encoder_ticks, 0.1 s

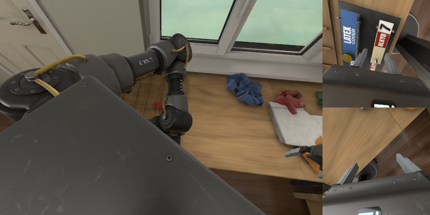R joints 91 45 -111 96 -70 -1 141, 517 -358 895, 0 0 -100, 0 -100 0, 110. L joints 76 4 -131 138 -71 -40 166, 229 151 809, 0 0 -100, -84 -55 0, 50. Torso joints 780. Head 40 60. Camera 101 42 1459, 38 32 -87, 64 -77 0
3085,2563,789,3142,1249,2034,3648,110,2912,2092,560,3623,1238,1589,3937,50,780,2502,2732

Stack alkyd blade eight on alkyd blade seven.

3086,2560,789,3144,1247,2033,3652,110,2944,2208,571,3654,1257,1597,3832,50,780,2501,2731
